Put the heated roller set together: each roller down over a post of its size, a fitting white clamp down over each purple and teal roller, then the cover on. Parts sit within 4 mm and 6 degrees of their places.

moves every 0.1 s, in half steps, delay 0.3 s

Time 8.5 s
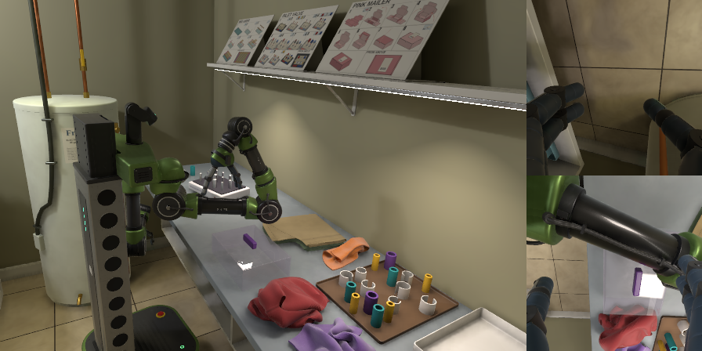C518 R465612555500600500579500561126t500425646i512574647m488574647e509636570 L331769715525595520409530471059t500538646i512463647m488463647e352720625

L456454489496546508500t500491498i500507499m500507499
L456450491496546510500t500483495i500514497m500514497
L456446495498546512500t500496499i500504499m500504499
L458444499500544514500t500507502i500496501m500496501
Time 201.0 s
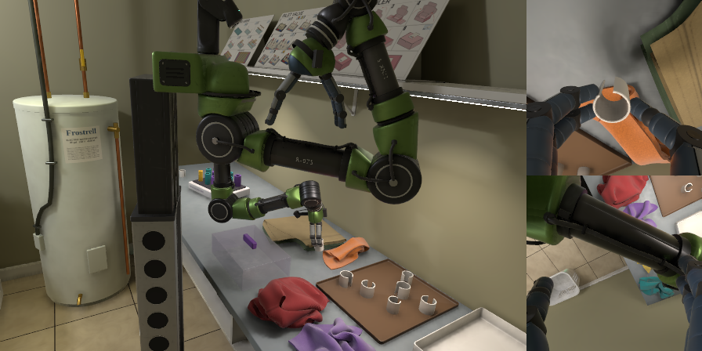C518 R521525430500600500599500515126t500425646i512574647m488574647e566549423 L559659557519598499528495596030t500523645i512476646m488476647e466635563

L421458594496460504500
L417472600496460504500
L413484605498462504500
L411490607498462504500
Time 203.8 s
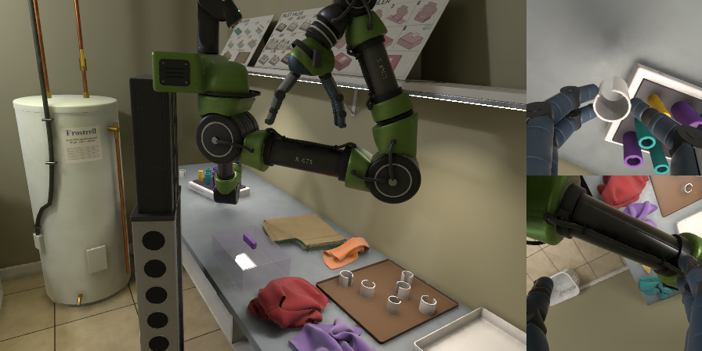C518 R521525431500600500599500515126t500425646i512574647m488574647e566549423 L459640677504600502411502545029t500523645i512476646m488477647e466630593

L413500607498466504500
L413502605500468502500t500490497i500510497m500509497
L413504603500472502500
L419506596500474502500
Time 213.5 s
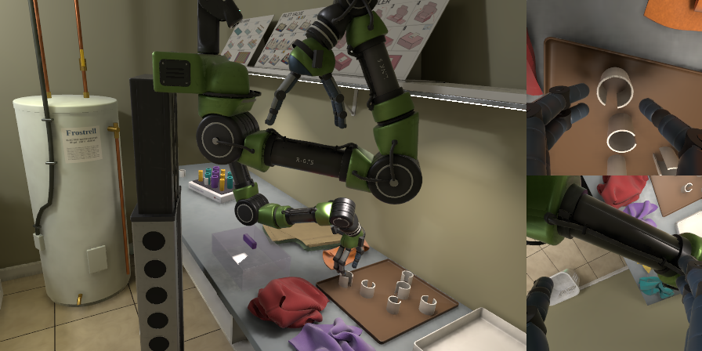C518 R521525430500600500599500515126t500425646i512574647m488574647e566549423 L580663513500600500580500561052t500535645i512466646m488466646e493627546

L498524506
L496534506
L496532506
L496526504
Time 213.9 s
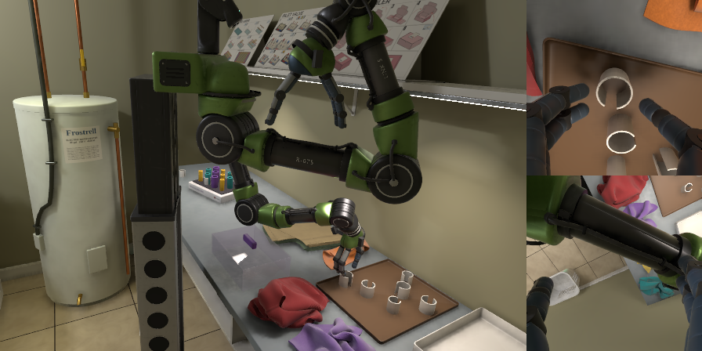C518 R521525430500600500599500515126t500425646i512574647m488574647e566549423 L580664513500600500580500561052t500535645i512466646m488466646e493627546

L498516502498500500500t500496500i500504500m500504500
L498508500t500495500i500505500m500505500
Lt500495500
L498500502500500500500t500495500i500505500m500505500
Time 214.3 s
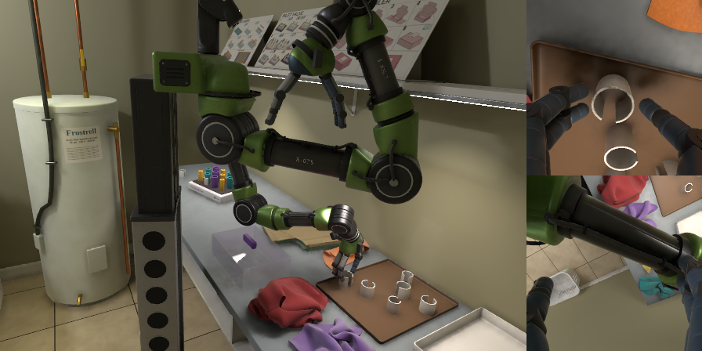C518 R521525430500600500599500515126t500425646i512574647m488574647e566549423 L579670514500600500580500561052t500535645i512466646m488466646e492628547

L498500502t500496500i500505500m500505500
Li500503500m500502500
Lt500493498i500505499m500505499
Lt500488496i500508498m500508498
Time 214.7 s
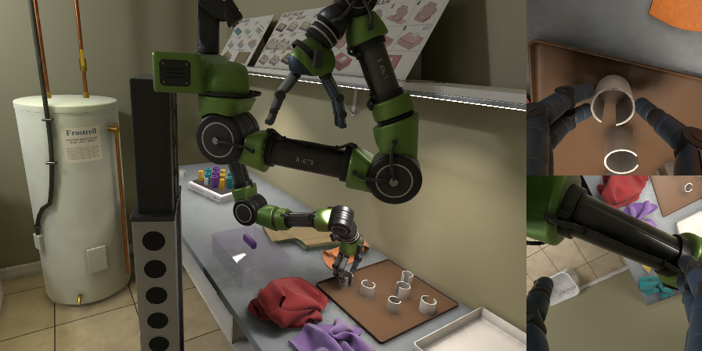C518 R521525430500600500599500515126t500425646i512574647m488574647e566549423 L579671514500600500580500561040t500529645i512472646m488472646e492628547

L498496502m500509498
L498480502t500489497i500509498m500510498
L496460504
L490426514
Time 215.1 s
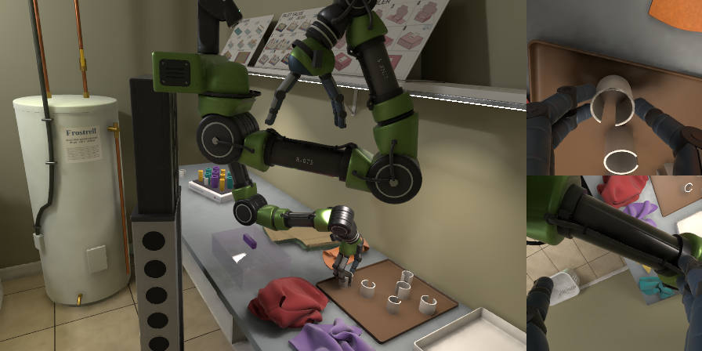C518 R521525430500600500599500515126t500425646i512574647m488574647e566549423 L580671514500600500580500561037t500527645i512473646m488472646e492628547

L481402527
L465394549500496500500
L452400569500492500500
L441420592500484502500
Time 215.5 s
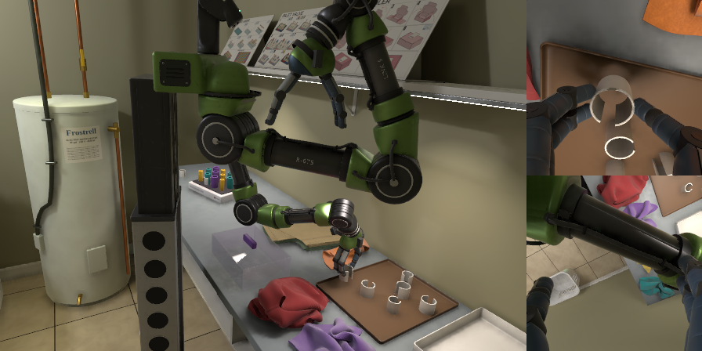C518 R521525430500600500599500515126t500425646i512574647m488574647e566549423 L579663515500600500580500561037t500527644i512473646m488472647e492628547

L431440604500478502500
L425460612502474502500
L423476614502474502500
L421488616502476502500
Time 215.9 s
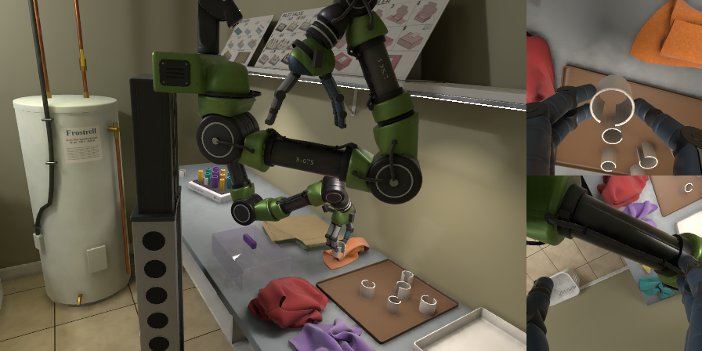C518 R521525430500600500599500515126t500425646i512574647m488574647e566549423 L571646527500600499576500565037t500527644i512473646m488472647e489629550

L421494618502478502500
L421496618502478500500
L421496618500476500500
L419498618500474500500
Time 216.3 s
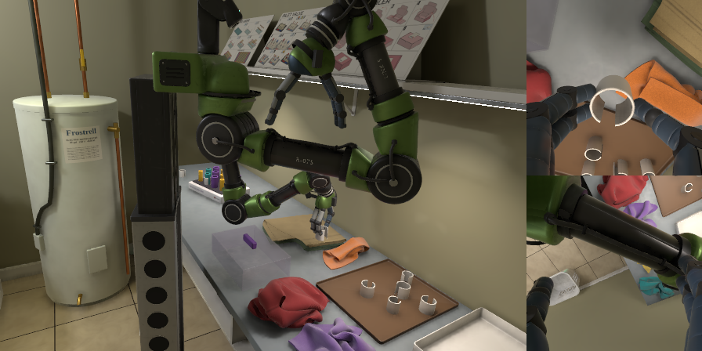C518 R521525430500600500599500515126t500425646i512574647m488574647e566549422 L558642546500600499566501576037t500527644i512473646m488472647e480633557

L419498618502472502500
L421498618502468502500
L421496618502466502500
L421496618502462500500
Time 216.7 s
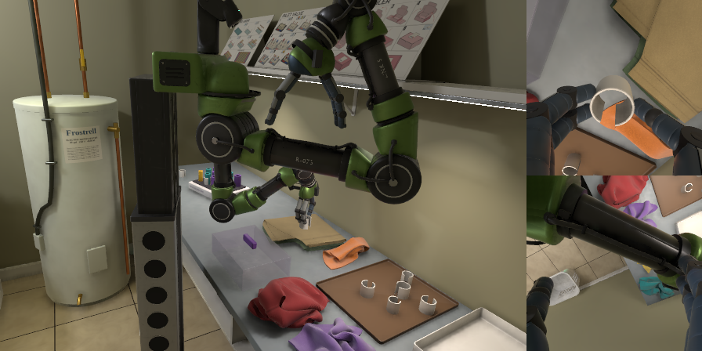C518 R521525430500600500599500515126t500425646i512574647m488574647e566549422 L545642566500600499554501584037t500527644i512473646m488472647e467635564

L421496618502460500500
L421496618502458500500
L421498616502456502500
L423496614502454502500
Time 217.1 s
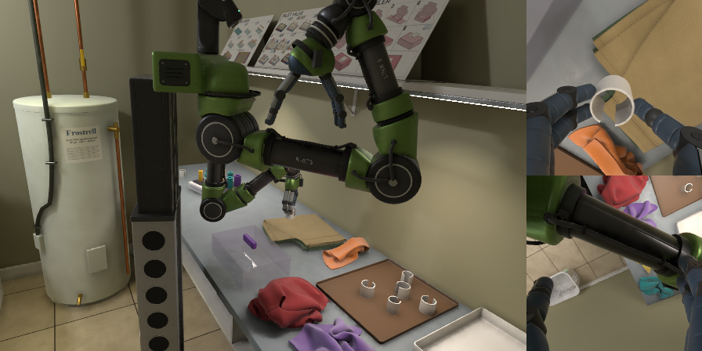C518 R521525431500600500599500515126t500425646i512574647m488574647e566549423 L531641586500600499536501593037t500527644i512473646m488472647e456634564

L425498612502454502500
L425496610502452500500
L427498608502452502500
L425496610502452502500
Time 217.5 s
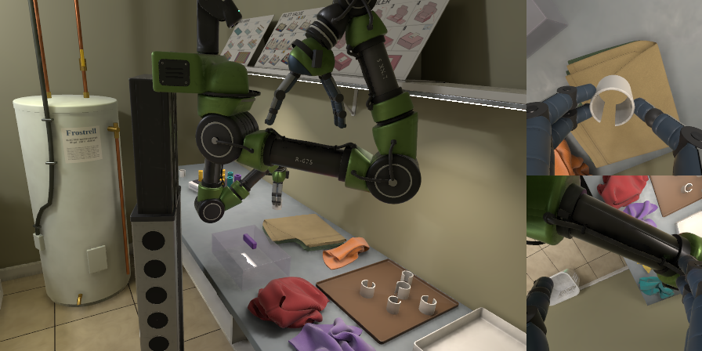C518 R521525431500600500599500515126t500425646i512574647m488574647e566549423 L518640606500600499511501599037t500527644i512473646m488472647e452634560

L423496612502454502500
L421496616502456502500
L421498616504458502500
L425498612504458502500
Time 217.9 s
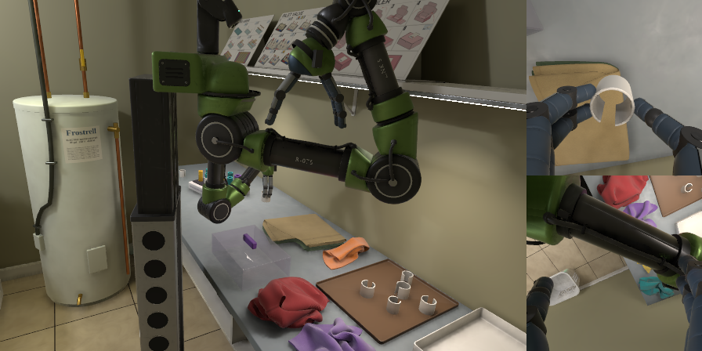C518 R521525431500600500599500515126t500425646i512574647m488574647e566549423 L506640624500600499483501598037t500527644i512473646m488472647e457634560

L427498606502458502500
L431498600502456502500
L433498598502454502500
L431498600502452502500
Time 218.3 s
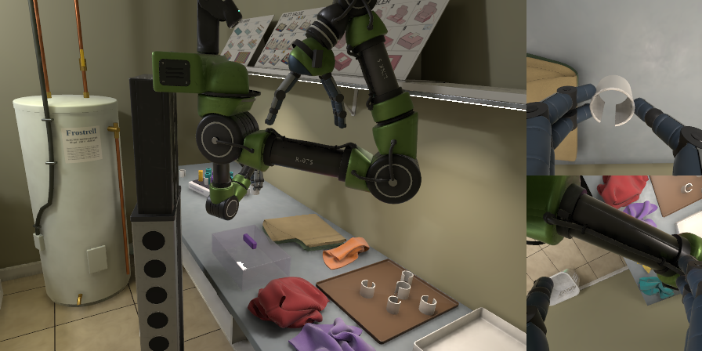C518 R521525431500600500599500515126t500425646i512574647m488574647e566549423 L493639643500600499459501591036t500527644i512473646m488472647e464635567

L429498604502452500500
L425496608502450500500t500490498i500510497m500511497
L425496610502452500500
L421496612500452502500
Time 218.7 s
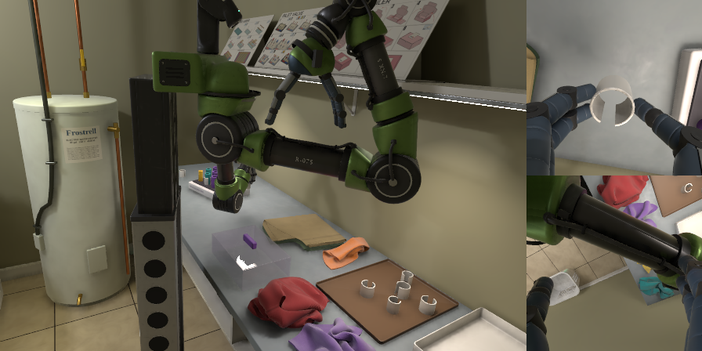C518 R521525431500600500599500515126t500425646i512574647m488574647e566549423 L481639660500600499436500577037t500527644i512473646m488472647e468633579

L421498614500452502500
L421498614500452502500
L421496614502452502500
L421496612502452502500
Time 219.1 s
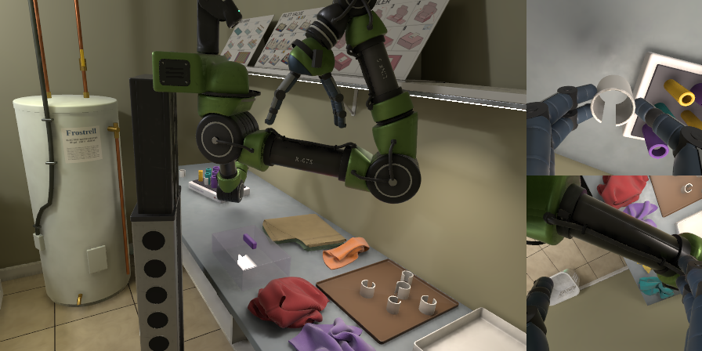C518 R521525431500600500599500515126t500425646i512574647m488574647e566549422 L469638679500600499417501555037t500527645i512474646m488473646e469629596

L423498610502454500500
L423500608502460500500
L425502608502468500500
L425504606502480502500
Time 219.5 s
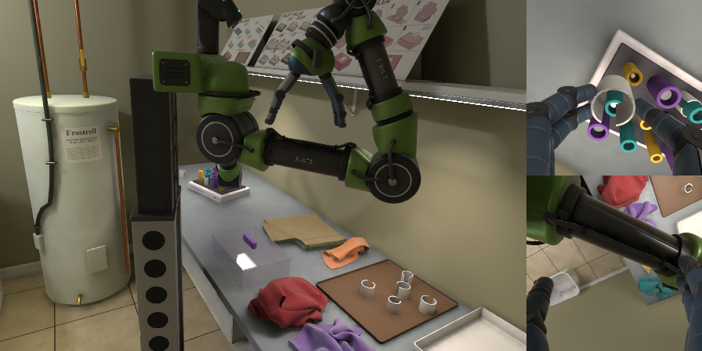C518 R521525431500600500599500515126t500425646i512574647m488574647e566549422 L455638699500600499404500529037t500527645i512474646m488473646e467620614

L429506602
L440504584
L456502561
L475500535
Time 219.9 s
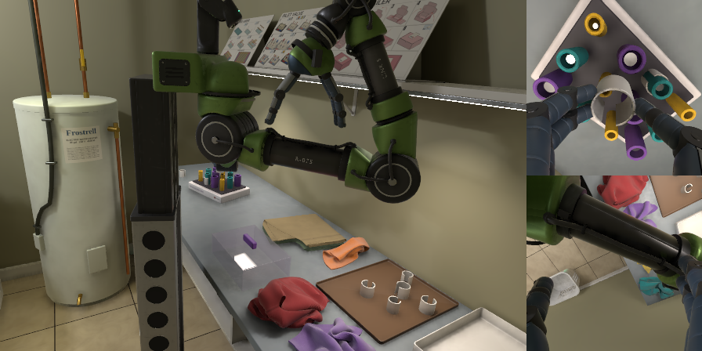C518 R521525431500600500599500515126t500425646i512574647m488574647e566549423 L442639717500600499401500512037t500527645i512474646m488473646e462607631

hold
hold
L500498498502500500500
hold
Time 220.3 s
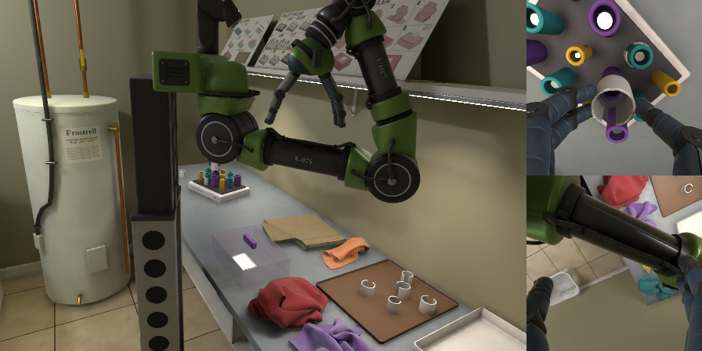C518 R521524431500600500599500515126t500425646i512574647m488574647e566549422 L435640728499600499401500511037t500527645i512474646m488473646e458596641

L500500498
L502504496502500498500
L504510494
L504520494
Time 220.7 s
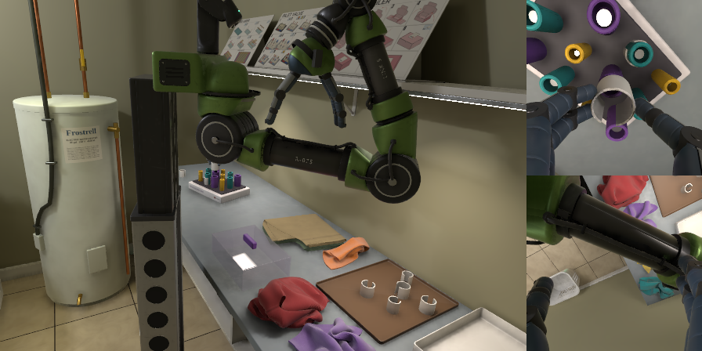C518 R521525431500600500599500515126t500425646i512574647m488574647e566549423 L435640728499600500401499511037t500527645i512474646m488473646e458596641

L502530496
L500548496
L498564498
L498572498
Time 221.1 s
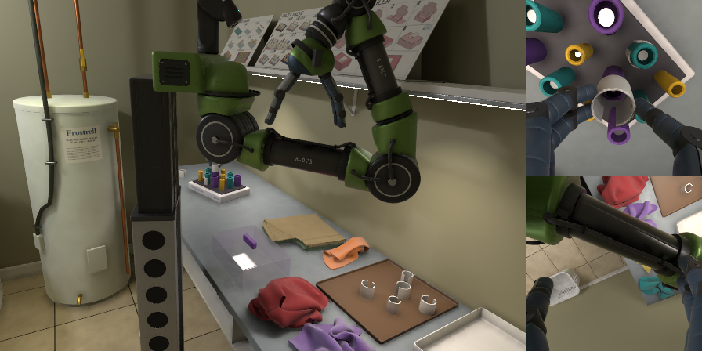C518 R521525431500600500599500515126t500425646i512574647m488574647e566549423 L436642728500600500401500511037t500527645i512474646m488473646e458597640

L498568498
L498550498
L498530498
hold
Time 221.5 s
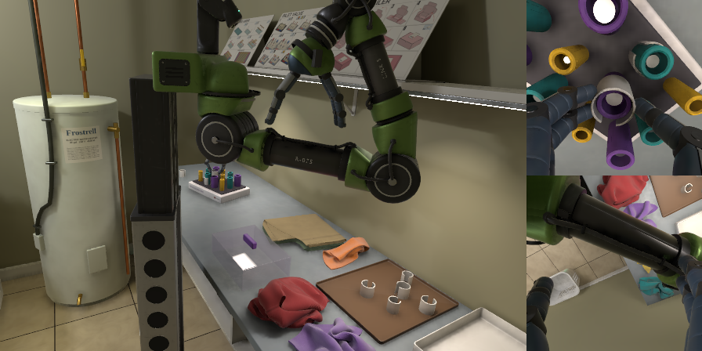C518 R521525431500600500599500515126t500425646i512574647m488574647e566549423 L436653728500600500401500511037t500527645i512474646m488473646e458598639

hold
hold
hold
hold
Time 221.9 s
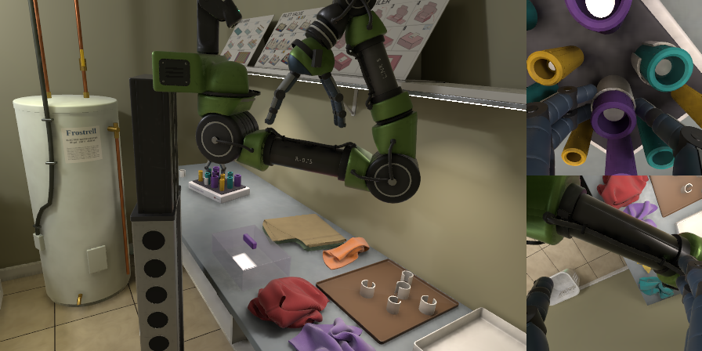C518 R521525431500600500599500515126t500425646i512574647m488574647e566549423 L436659728500600500401500511037t500527645i512474646m488473646e458598639

L500498496
L500498494
hold
hold
Li500508499
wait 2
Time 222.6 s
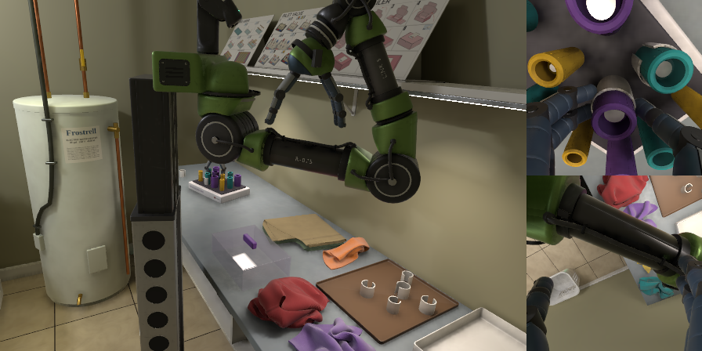C518 R521525431500600500599500515126t500425646i512574647m488574647e566549423 L436659727500600500401500511037t500527645i512474646m488473646e458598639

Lt500494499i500504499m500505499
L498494498t500501500i500500499m500501500
L498478498t500501500i500498500m500498500
L498458496t500502500i500497500m500497500
L504428488t500503500i500496500m500496500
L513410474500504500500t500500499i500500499m500500499
L536422445500514500500t500501500i500499500m500501500
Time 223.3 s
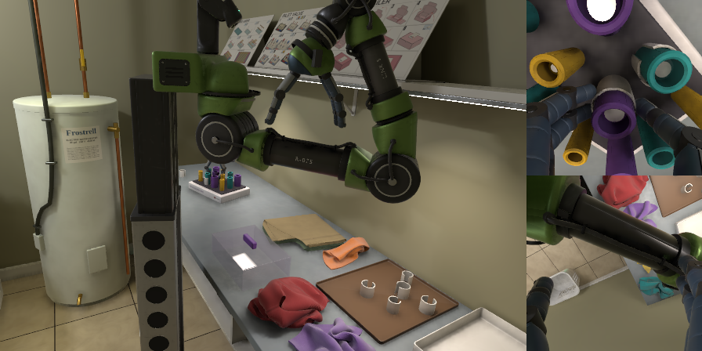C518 R521525431500600500599500515126t500425646i512574647m488574647e566549423 L436658727500600500401500511039t500529645i512473646m488472646e458598639

L558454416500526500500m500500501
L571484394500532500500m500499501
L577498386498534500500
L577504384498534500500
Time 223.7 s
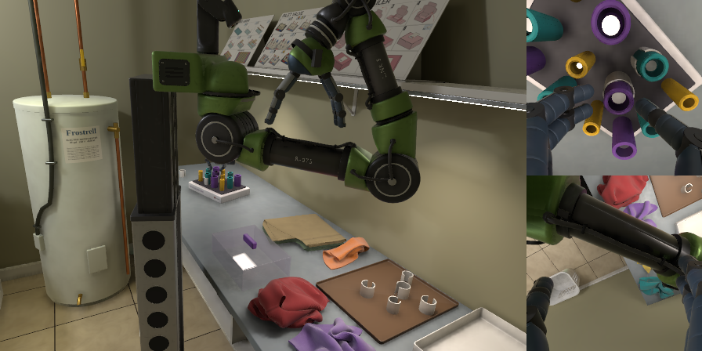C518 R521524431500600500599500515126t500425646i512574647m488574647e566549423 L438645724500600501401500514043t500530645i512471646m488471646e459602635

L579506384498534500500
L579508384498534498500
L579508384498534498500
L579508384498534500500
